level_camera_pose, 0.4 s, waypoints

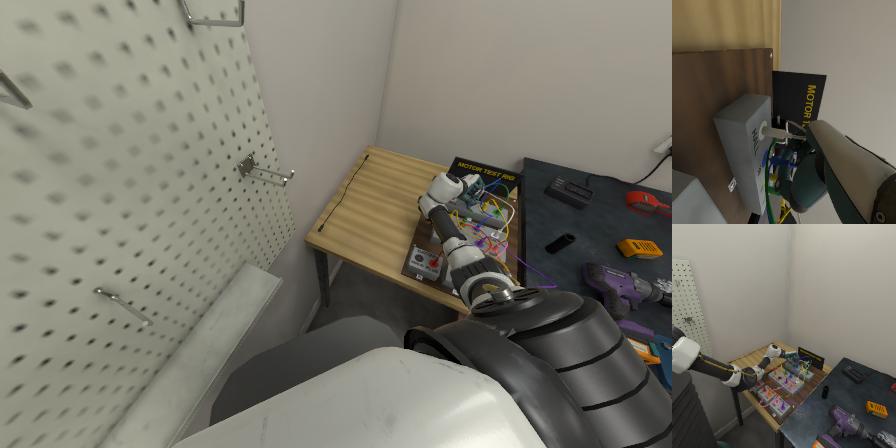R 497 594 543, 78 59 -21, 30 -5 95, 0, tips 16 36 106, 18 56 109, 7 45 63, -10 43 56, -22 42 51. Base. Head -22 53. Camera 666, 0 81 59, 100 0 0
R624648386578559479530495595000t500500500i500500500m500500500r500500500l500500500 B500500500 E500500

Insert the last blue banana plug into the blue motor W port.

R623650385577559475537492593000t505525483i506476481l500500501
